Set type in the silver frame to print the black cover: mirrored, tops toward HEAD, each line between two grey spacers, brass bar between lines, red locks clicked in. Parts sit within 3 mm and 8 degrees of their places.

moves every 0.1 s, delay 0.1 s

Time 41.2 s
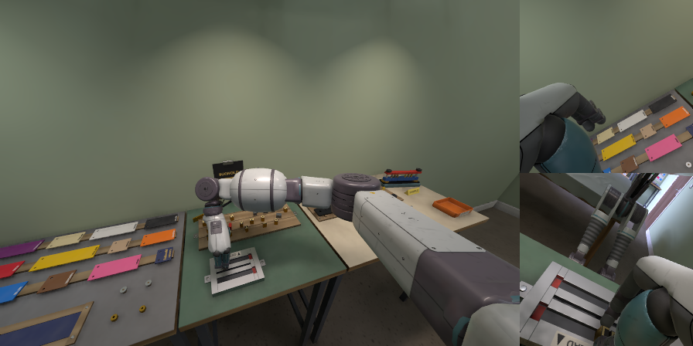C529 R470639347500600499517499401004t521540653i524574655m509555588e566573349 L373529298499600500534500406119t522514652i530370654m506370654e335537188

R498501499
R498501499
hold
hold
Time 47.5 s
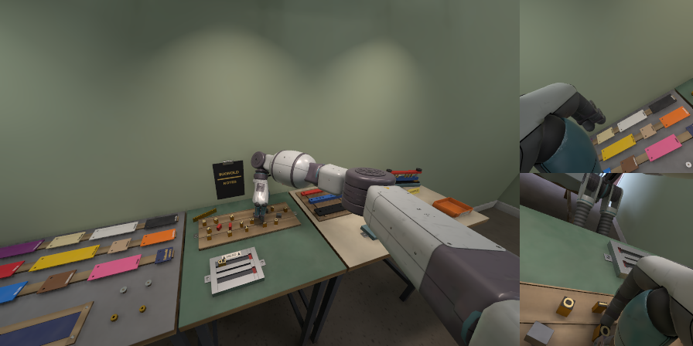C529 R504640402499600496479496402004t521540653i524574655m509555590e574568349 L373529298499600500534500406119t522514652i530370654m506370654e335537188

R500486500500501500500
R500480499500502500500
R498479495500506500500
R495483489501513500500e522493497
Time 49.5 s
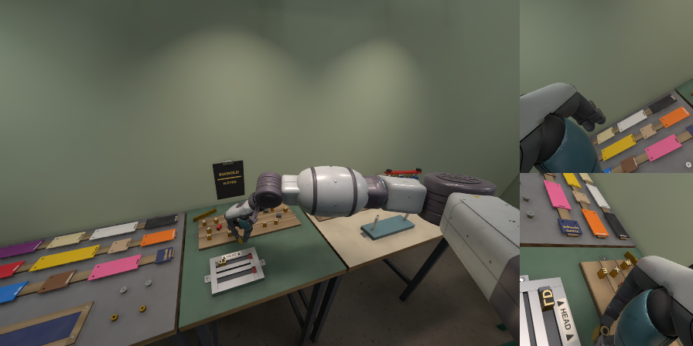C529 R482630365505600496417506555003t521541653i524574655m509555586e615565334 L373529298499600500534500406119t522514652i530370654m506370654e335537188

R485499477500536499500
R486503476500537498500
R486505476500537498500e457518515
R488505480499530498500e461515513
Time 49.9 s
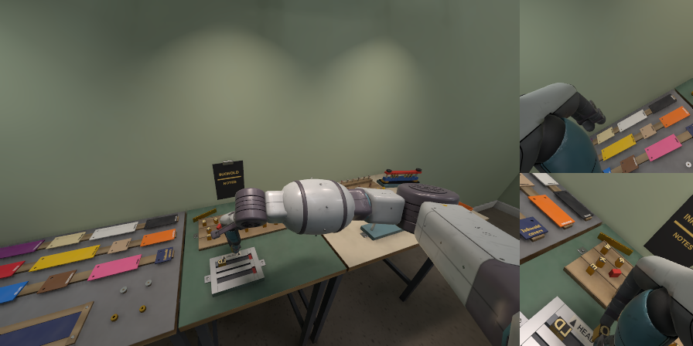C529 R477631355503600493456508589003t521541653i524574655m509555586e605574337 L373529298499600500534500406119t522514652i530370654m506370654e335537189

R492505485499521498500e469512509
R496505491500512498500e481508505
R499503496500505499500
hold
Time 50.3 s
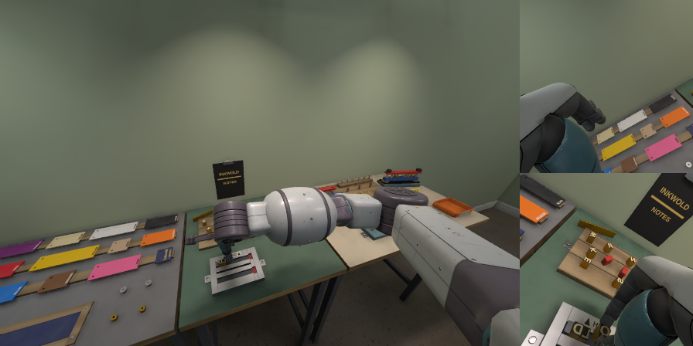C529 R474632349502600491481509598003t521541653i524574655m509555586e593579341 L373529298499600500534500406119t522514652i530370654m506370654e335537189

R500501500
hold
hold
R500504501499503499500
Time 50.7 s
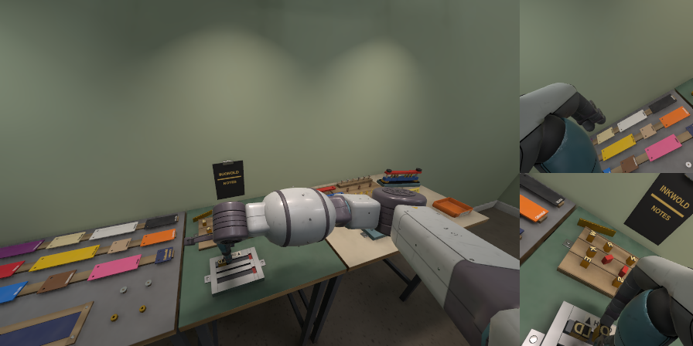C529 R473633349502600491482509598003t521541653i524574655m509555586e592580341 L373529298499600500534500406119t522514652i530370654m506370654e335537189

R499508501498506499500
R499510500
R499508500
R500506501
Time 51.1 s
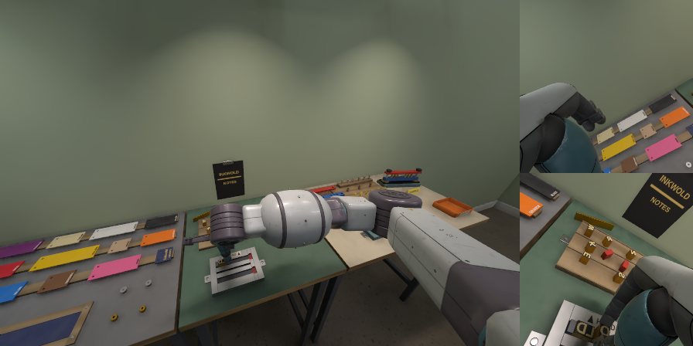C529 R473635349502599489487511598003t521541653i524574655m509555586e591582341 L373529298499600500534500406119t522514652i530370654m506370654e335537189

R500504501
R500503501
R499503501501500501500
R500503500504500501500
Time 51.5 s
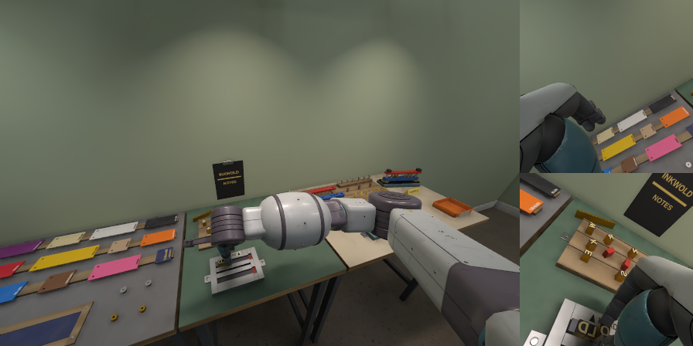C529 R473638350502599489487511598003t521541653i524574655m509555586e591583341 L373529298499600500534500406119t522514652i530370654m506370654e335537189

R501502498507500502500
R501502497509500503500
R501503496509500503500
Re501501499
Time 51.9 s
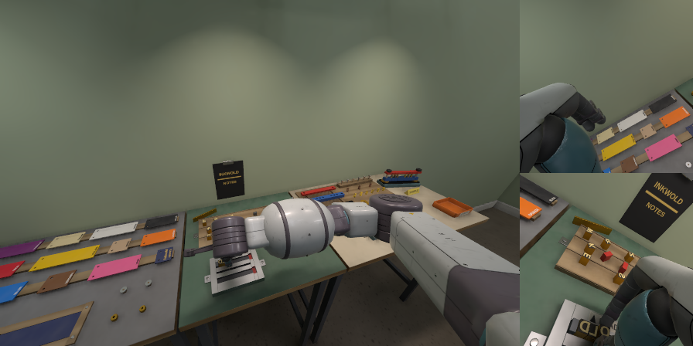C529 R473639350499600499487501599003t521540653i524574655m509555586e592584340 L373529298499600500534500406119t522514652i530370654m506370654e335537189

R499501499502500501500
Rt502505499
R499501499
hold
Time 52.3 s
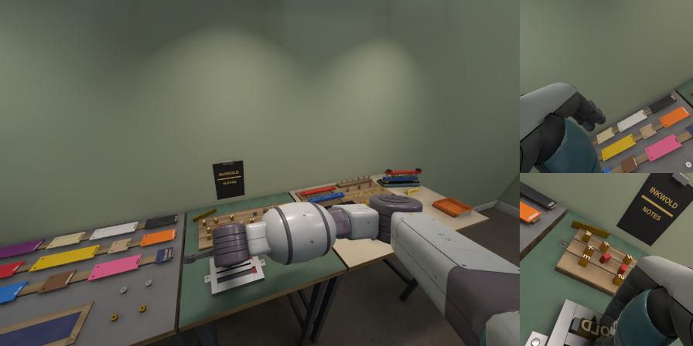C529 R473639349498600502487497599003t521540653i524574655m509555586e592585339 L373529298499600500534500406119t522514652i530370654m506370654e335537189

hold
hold
Rt501502500i500498500
Rt500499500i500499500
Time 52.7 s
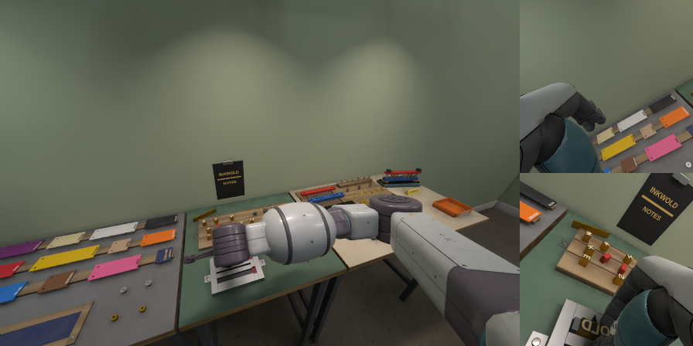C529 R473639349498600502487497599003t521541653i524574655m509555586e592585339 L373529298499600500534500406119t522514652i530370654m506370654e335537189

Ri500500499
Ri500500499
Rt500498500i500501500
Ri500501500
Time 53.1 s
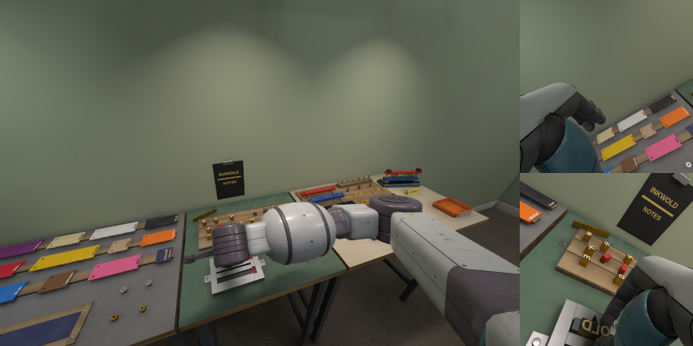C529 R473639349498600502487498599004t521540653i524575655m509555586e592585339 L373529298499600500534500406119t522514652i530370654m506370654e335537189

Rt500494500i499505500
Rt500492500i499506499m500500503
Rt500492500i499505500
Rt501495500i500502500
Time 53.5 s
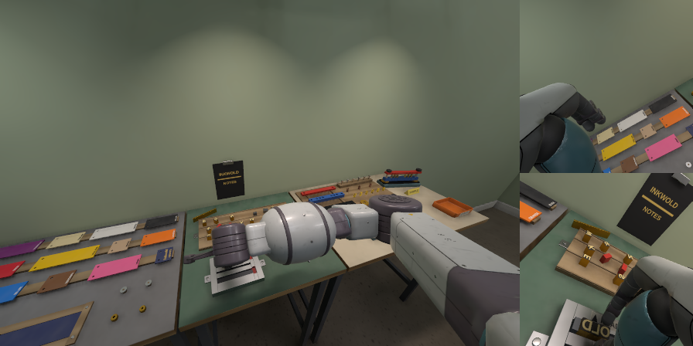C529 R473639349498600502487498599013t521534653i523580655m509554587e592585339 L373529298499600500534500406119t522514652i530370654m506370654e335537189

R500498500t501501500m499500503
R500494500t500503500
R499487501m500500503
R498480502500499500500m500500502
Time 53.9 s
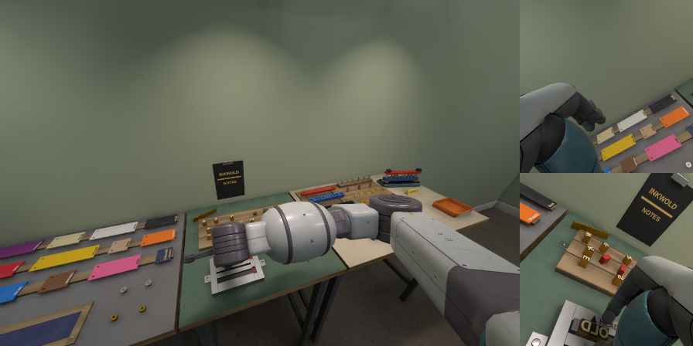C529 R473638349498600502487497599014t521534653i523581655m508554591e592585339 L373529298499600500534500406119t522514652i530370654m506370654e335537188

R495479506500494500500t500501500m500500502
R490483513500487499500e505482505
R484491522500478499500e509481503
R478496531500469500500e512482501
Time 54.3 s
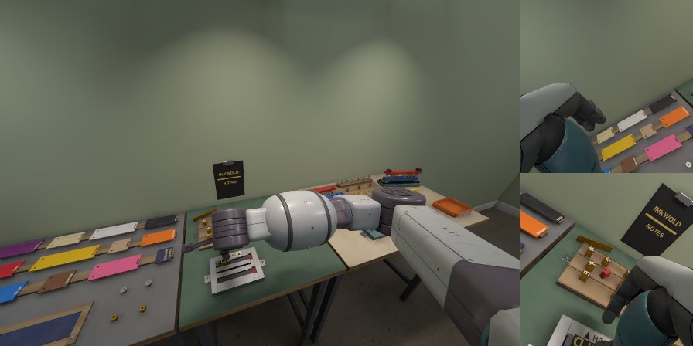C529 R470630353499600502474497597013t521535653i523581655m508554593e592580341 L373529298499600500534500406119t522514652i530370654m506370654e335537189

R474499537500464501500e511484500
R472500539500462501500e506486502
R473500538500462502500e498486504
R475501535500465502500e491484507
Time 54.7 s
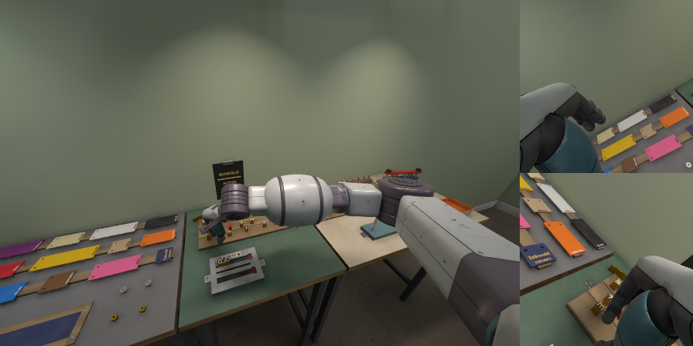C529 R459630368499600502430498571012t521535653i523581655m508554593e594573342 L373529298499600500534500406119t522514652i530370654m506370654e335537189

R477500533500468502500e484480509
R478500531500470502500e479485509
R479500530500472502500
R480503529500473502500
